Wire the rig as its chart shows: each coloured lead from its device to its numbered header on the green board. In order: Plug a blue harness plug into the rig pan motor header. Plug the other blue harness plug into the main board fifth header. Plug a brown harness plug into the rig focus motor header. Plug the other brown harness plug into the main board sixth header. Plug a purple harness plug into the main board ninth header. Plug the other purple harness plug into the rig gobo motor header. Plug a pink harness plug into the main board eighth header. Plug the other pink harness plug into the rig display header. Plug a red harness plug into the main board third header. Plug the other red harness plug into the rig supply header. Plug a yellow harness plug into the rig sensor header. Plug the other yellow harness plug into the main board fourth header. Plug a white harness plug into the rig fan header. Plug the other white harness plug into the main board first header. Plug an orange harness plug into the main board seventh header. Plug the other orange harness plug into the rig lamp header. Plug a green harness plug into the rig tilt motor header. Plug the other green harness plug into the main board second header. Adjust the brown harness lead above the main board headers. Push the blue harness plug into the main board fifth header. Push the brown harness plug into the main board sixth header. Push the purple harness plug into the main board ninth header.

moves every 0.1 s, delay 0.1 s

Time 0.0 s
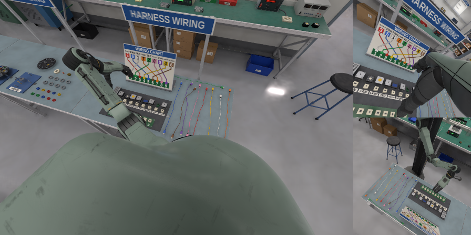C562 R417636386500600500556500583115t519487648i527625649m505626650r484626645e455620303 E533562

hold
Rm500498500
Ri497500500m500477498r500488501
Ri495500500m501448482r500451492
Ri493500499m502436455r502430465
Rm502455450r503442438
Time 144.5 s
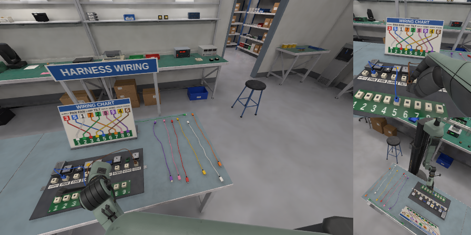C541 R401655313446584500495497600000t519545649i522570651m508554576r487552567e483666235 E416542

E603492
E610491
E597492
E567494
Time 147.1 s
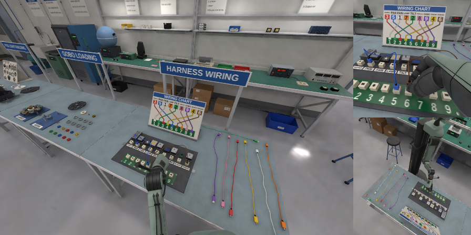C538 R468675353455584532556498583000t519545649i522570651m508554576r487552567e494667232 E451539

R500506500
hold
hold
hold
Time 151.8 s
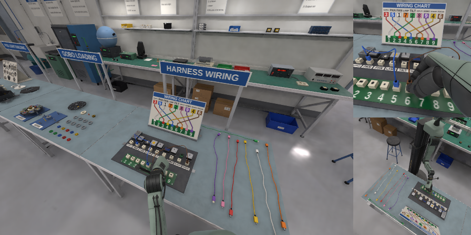C538 R468679353455584532556499583000t520545648i522570651m508554576r487552567e494667229 E451539

R500492500
R502492502
R504492503
R506492504
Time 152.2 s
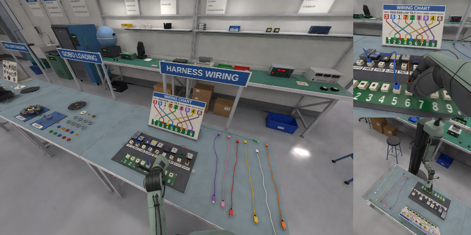C538 R468675353456584532557498582000t519545648i522570651m508554576r487552567e494667231 E451539

R507492505
R504495503
R501498501
hold
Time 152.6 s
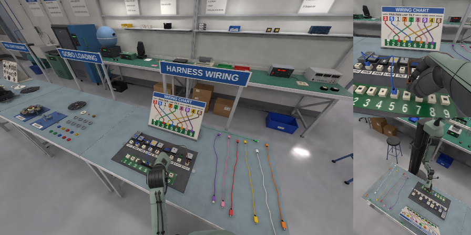C538 R471672355455584532556499582000t519545648i522570651m508554576r487552567e493667234 E451539

hold
R496504496501500500500
R493508493
R493510493501500500500
R494509494
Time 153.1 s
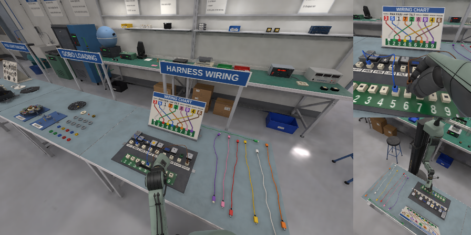C538 R469674353456583533557498582000t519545648i522570651m508554576r487552567e494667231 E451539

R497507497
R499505500
hold
hold
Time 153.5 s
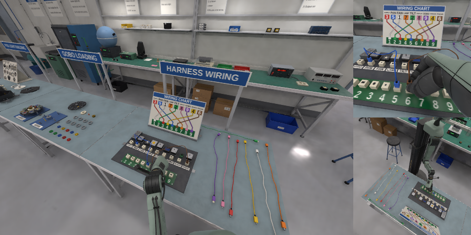C538 R467677352455583533556497583000t519545648i522570651m508554576r487552567e494667228 E451539

hold
hold
R501501501501500500500
R502502502501500499500
R501503502
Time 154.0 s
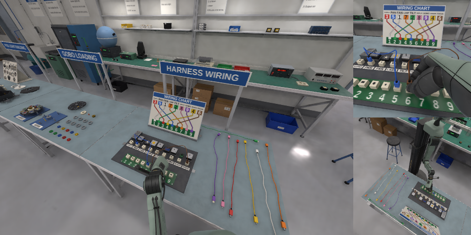C538 R467678352455583534556497583000t519545648i522570651m508554576r487552567e494667228 E451539

R500502502
R500502501
R501502500
R500502500
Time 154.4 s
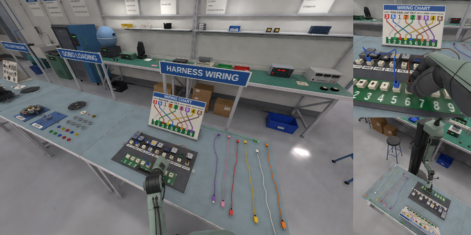C538 R468679353456583534556496583000t519545648i522570651m508554576r487552567e494667228 E451539

R500503500
R500504500
R500505500
hold
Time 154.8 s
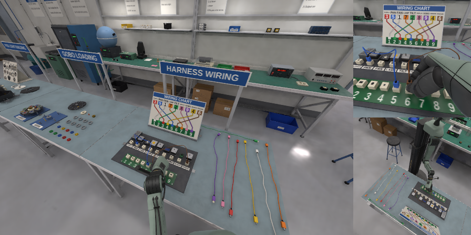C538 R468679353456583534556496583000t520545648i522570651m508554576r487552567e494667228 E451539

hold
R500502500
R500499499
R499496498
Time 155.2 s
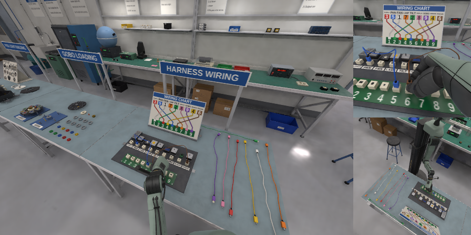C538 R468679353456583534556496582000t520545648i522570651m508554576r487552567e494667228 E451539

R499494498
hold
R500500500
hold
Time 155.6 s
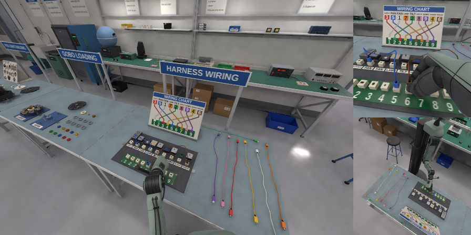C538 R468677352456583534556496582000t519545648i522570651m508554576r487552567e494667228 E451539

hold
hold
R499501500
R499503500499500501500
R500503501
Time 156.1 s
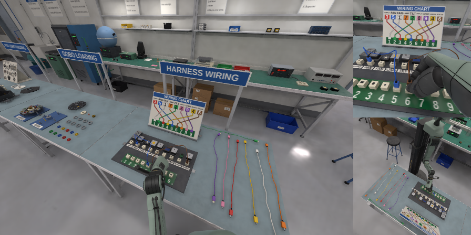C538 R467678352456583534556496583000t519545648i522570651m508554576r487552567e494667228 E451539

R500502501
R500502501
R500502500
R500503500
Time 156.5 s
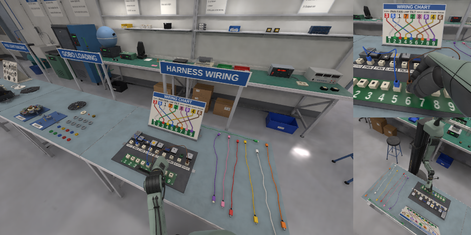C538 R467679353455583533556497583000t519545648i522570651m508554576r487552567e494667229 E451539

hold
R500504500
R500505500
hold
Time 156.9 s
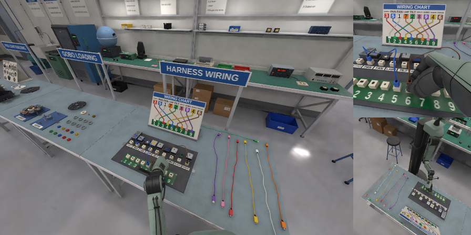C538 R467679353455583534556497583000t520545648i522570651m508554576r487552567e494667228 E451539

hold
R499502500
R500500500
R500497500
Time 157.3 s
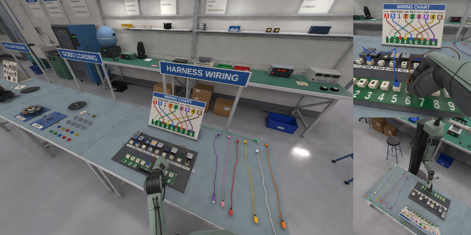C538 R467679353455583533556497583000t520546648i522570651m508554576r487552567e494667228 E451539

R500495500
R500493500
R500492501
R502492502
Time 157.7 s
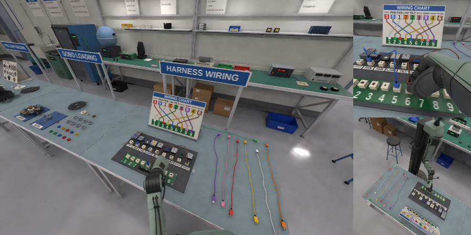C538 R468677353455583533556497583000t519545648i522570651m508554576r487552567e494667229 E451539

R505492504
R507492505
R507492505
R504495503t504520493i503478491
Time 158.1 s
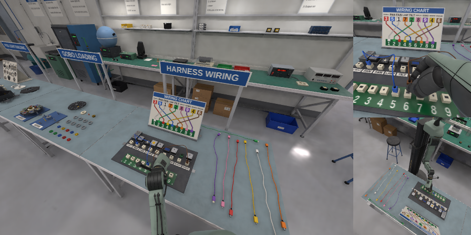C538 R470673354455583533556497583000t519545648i522570651m508554576r487552567e494667232 E451539

hold
R500500500
hold
hold
